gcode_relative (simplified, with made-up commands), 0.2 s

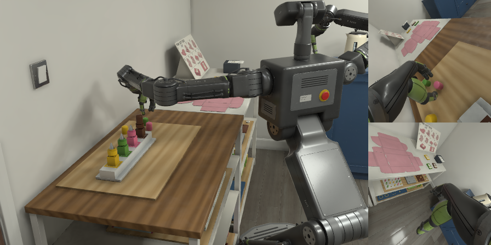R 384 -306 313, 0 0 -100, 100 0 0, 96, tips 15 -12 123, 21 106 124, 4 106 125, -13 107 122, -28 104 102. L 423 530 115, 0 -1 -100, -63 78 -1, 41, tips 15 -19 124, 24 -75 125, 7 -75 126, -10 -40 64, -22 -39 59. Base. Camera -1220 925 707, 88 -31 -36, -34 -94 -3

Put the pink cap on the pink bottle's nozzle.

T1 G91 G1 X0.7 Y-0.2 Z-0.3
T2 G91 G1 X15.7 Y-8.3 Z-25.6
T2 M100 (ring) 0.0 0.0 1.3
